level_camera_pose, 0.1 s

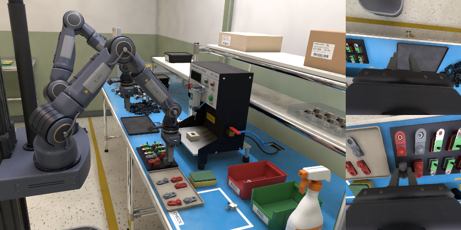R 10 581 1072, 0 100 0, -34 0 94, 21. L -222 469 1396, 0 100 0, -34 0 94, 30. Base. Camera 622, 2 34 94, 100 -5 0
R503645518500600500466500594021 L445617599500600500466500594030 B500500500

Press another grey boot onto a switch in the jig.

R503646518500600500466500594000
